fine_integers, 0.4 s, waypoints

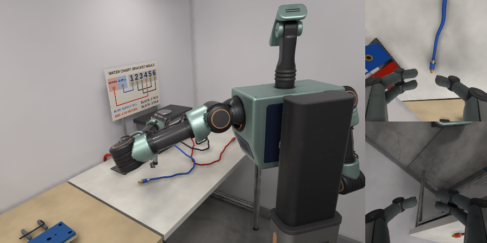R 383 -257 23, 37 -3 -93, 1 100 -3, 30, tips 0 -24 129, 12 23 130, -12 23 131. L 411 466 103, 19 29 -94, -96 -13 -23, 30, tips 0 25 129, 12 -22 130, -12 -23 130. Base. Camera -677 495 689, 93 -18 -34, -21 -98 -6
38272,-25689,2276,-14,27628,-460,3018,0,-2438,12922,1152,2289,13046,-1151,2292,13081,41080,46643,10333,-21344,18009,606,3024,0,2466,12905,1151,-2244,13009,-1151,-2292,13025,0,0,0

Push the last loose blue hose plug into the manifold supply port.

38351,-25731,2231,-11,27629,-442,3047,0,-2432,12924,1152,2299,13017,-1151,2333,13120,40654,49601,3318,-20045,19729,2475,3086,0,2492,12913,1152,-2268,13018,-1151,-2393,12988,-4,9,-1
